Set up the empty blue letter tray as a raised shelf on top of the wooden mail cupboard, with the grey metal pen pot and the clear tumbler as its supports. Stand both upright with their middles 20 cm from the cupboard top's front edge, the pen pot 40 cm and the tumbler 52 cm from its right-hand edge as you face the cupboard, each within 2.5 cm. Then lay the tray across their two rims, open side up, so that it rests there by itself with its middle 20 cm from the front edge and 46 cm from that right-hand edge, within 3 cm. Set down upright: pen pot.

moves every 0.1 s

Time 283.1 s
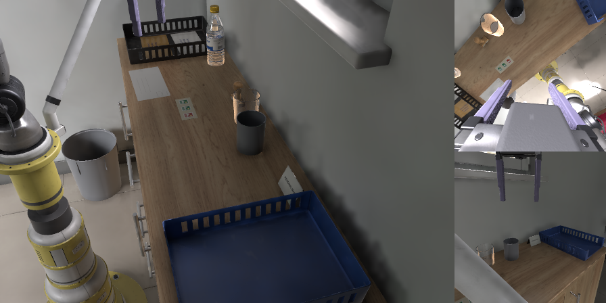C539 R456597483500600500452500412080e389534455

R500500500500500500497
R504503499
R510507497500500500493
R519514494
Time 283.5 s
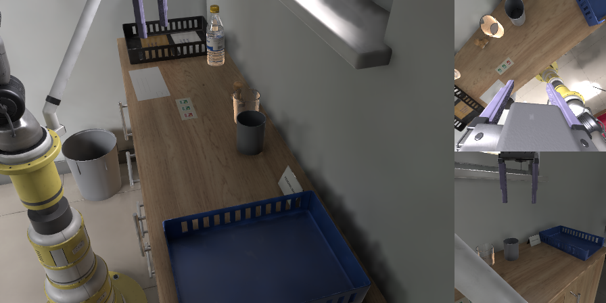C539 R459599482500600500452500412070e390534455

R528520491500500500491
R534525490
R538528489500500500491
R540528488
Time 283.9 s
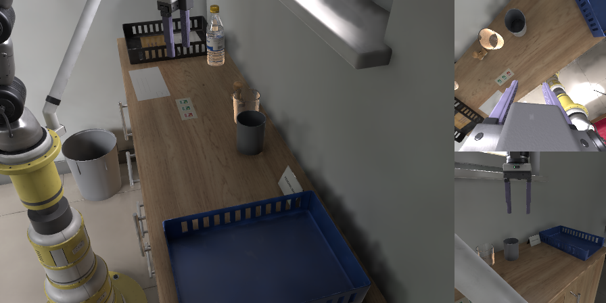C539 R475611477499600500452500413052e403538457

R540528488500500499492
R540529488
R540529488500500499492
R539529488
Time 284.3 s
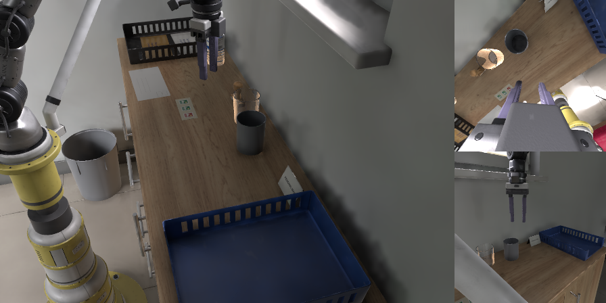C539 R493624471500600500452500413036e420546458

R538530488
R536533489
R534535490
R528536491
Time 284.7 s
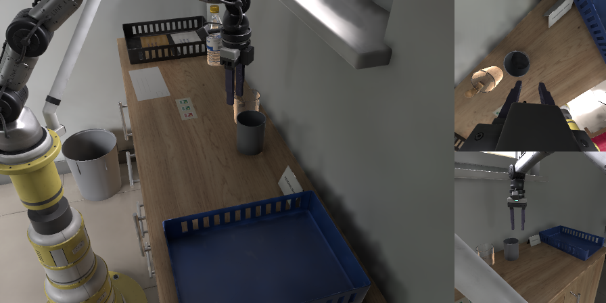C539 R508639467500600500452500412036e436559457

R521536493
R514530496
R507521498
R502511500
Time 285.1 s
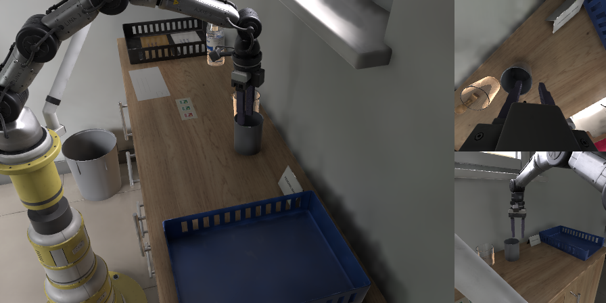C539 R513651465500600500452500412036e444567456

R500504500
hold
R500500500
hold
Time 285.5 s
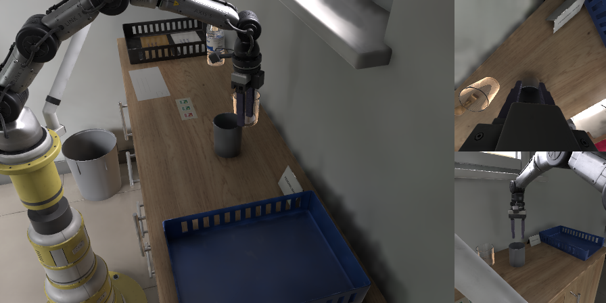C539 R513651465500600500452500412036e444567456

hold
R499500500
R493500499
R485499497
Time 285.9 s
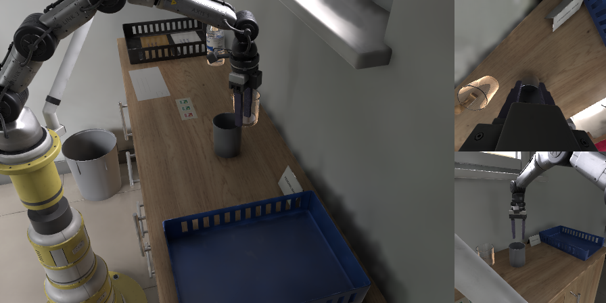C539 R511651464500600500452500412036e443566456

R475500495
R470501495
R475507495
R483514496
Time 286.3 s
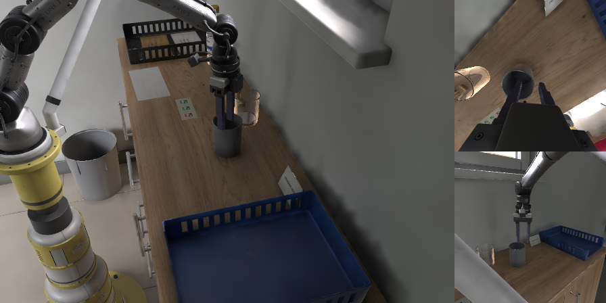C539 R500653462501600500452501412036e435559455

R491522498
R498526500500500501490
R500523500
R500516500
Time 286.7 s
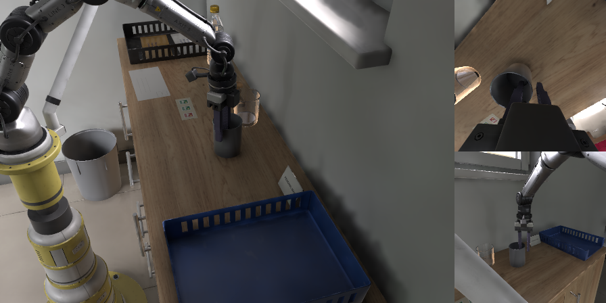C539 R499662462500600500452500412026e437562455

R500508500
hold
R500500500
R500500500500500500474
hold
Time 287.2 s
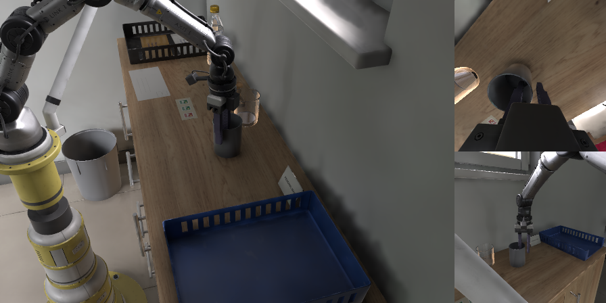C539 R499665462500600500452500412022e438562455

hold
hold
hold
hold
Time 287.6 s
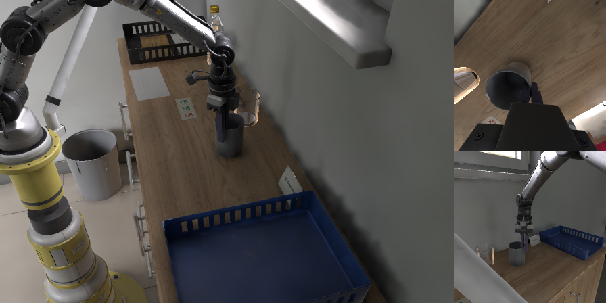C539 R499665462500600500452500413004e438562455

hold
hold
R500492498
R499485493
R499484480
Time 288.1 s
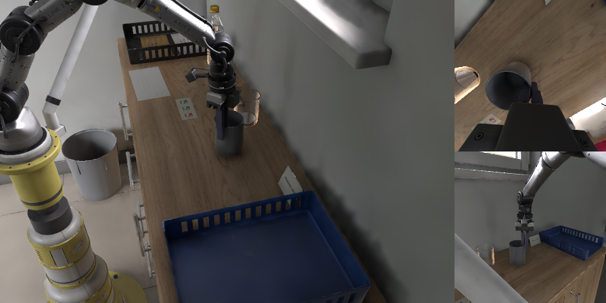C539 R498661461500600500452500412004e437561454

R497488467
R495493457
R494498451
R495500449
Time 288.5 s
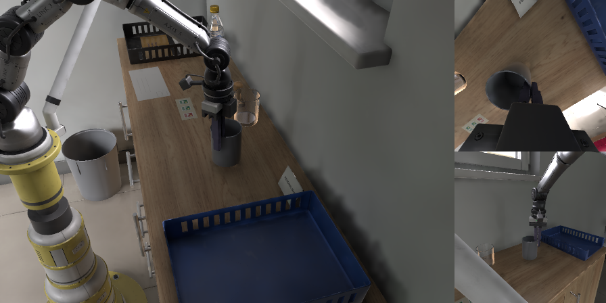C539 R497658445500600501452500413004e434558445

R495502451
R496508461
R497514473
R499514486
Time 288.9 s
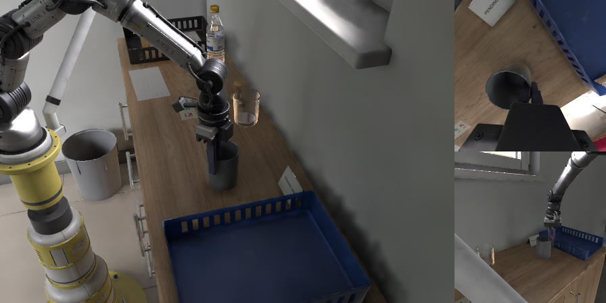C539 R495662425500600501452500412004e434560436

R500511495
R500506500
hold
hold
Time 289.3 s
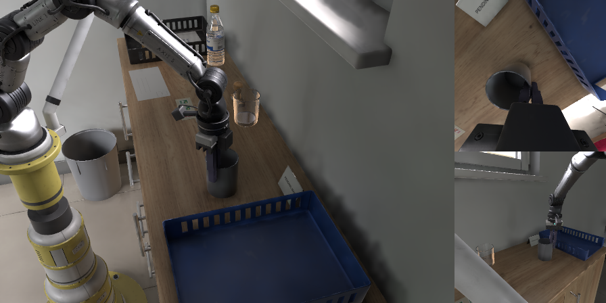C539 R494665424500600500452500412004e435561436

R500501501500500500518
hold
hold
hold
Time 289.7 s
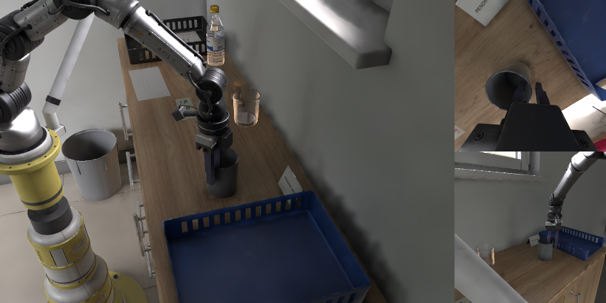C539 R494665424500600500452500412022e436561436

hold
hold
R500491499
R500482500
R501474501
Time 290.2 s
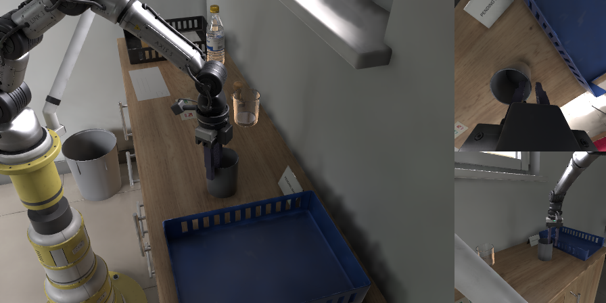C539 R494660424500600500452500412022e434559436

R501470504
R503473514500500499500
R506481527501500499503
R508490538
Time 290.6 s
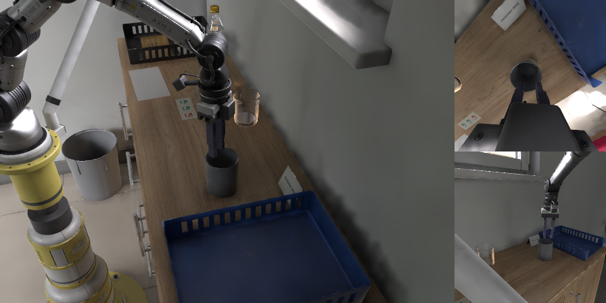C539 R497649433501600501452501413025e431555440

R511497546501500499505
R512500550
R511500550501500499503
R511500549502500499500
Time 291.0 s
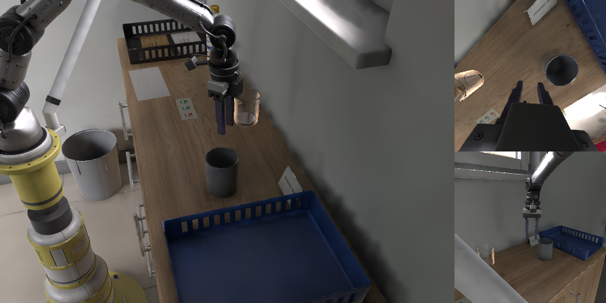C539 R502649455502600502452503413031e433557450

R511500549502500498503
R512500550502500498500
R512500550
R511500550502500499500
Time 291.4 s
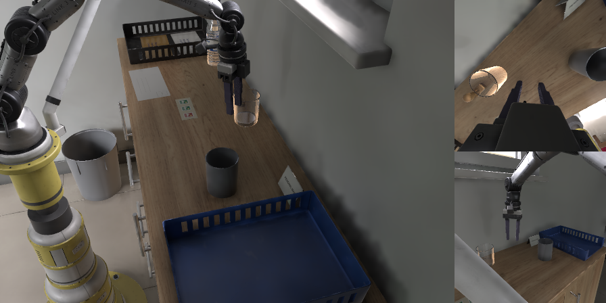C539 R507649477504600504452505413034e437560460

R511501549
R511502545501500499500
R509505539501500499503
R506507526
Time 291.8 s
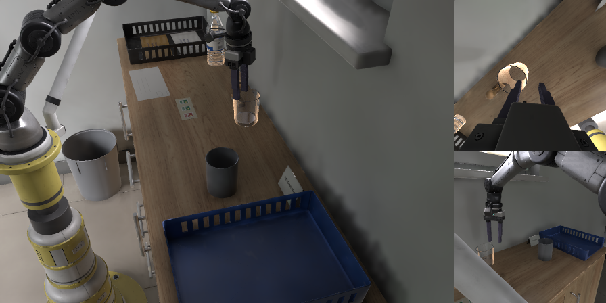C539 R511650496505600505452507413037e441567470

R503509513
R502506505
hold
R500500500
hold
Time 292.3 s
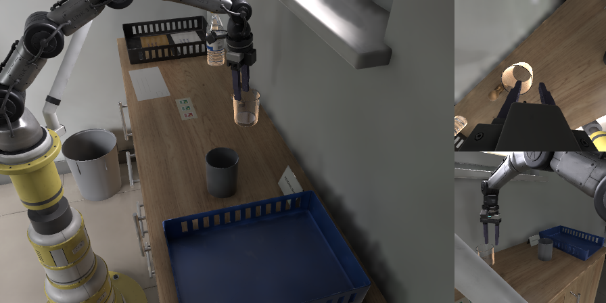C539 R512652498506600505452507413037e442569472

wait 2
R500507500
R500516500500500501500
R500524500499500502500
R500527500499500502489
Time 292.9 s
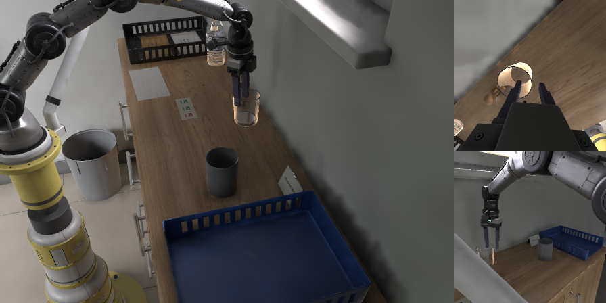C539 R512657498504600505452507413037e444572472

R500524501
R500515501
R500508500
hold
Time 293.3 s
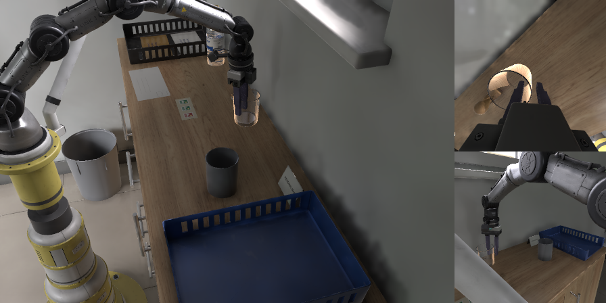C539 R512666498503600505452505413026e446576473

hold
R500499500500500500474
hold
hold
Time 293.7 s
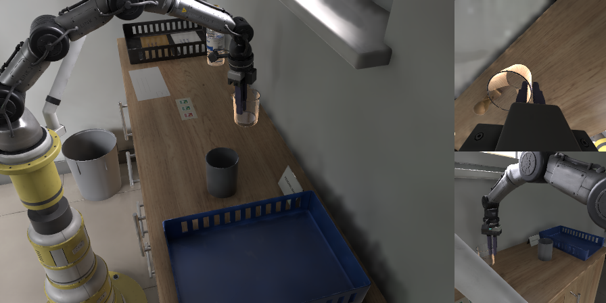C539 R512666498503600505452505413010e446576473

hold
hold
hold
R499492498
R497485494
